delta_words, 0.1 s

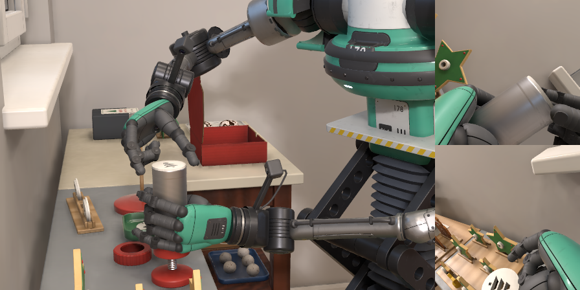R -82 264 977, 43 58 -69, -85 0 -53, 52, tips 16 1 125, 15 92 126, 6 43 73, -9 39 63, -22 40 57. L -117 326 986, -90 -19 38, 37 10 92, 5, tips 22 -26 126, 25 -56 122, 6 -37 103, -10 -35 100, -28 -75 110. Camera 453, 0 24 97, 100 1 0

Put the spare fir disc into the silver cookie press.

R away 1 open 1t500500500i500500500m500500501r500500502l500499502 L up 1 tipaway 0 close 5t500484497i497509497m501505491r501506492l500500500
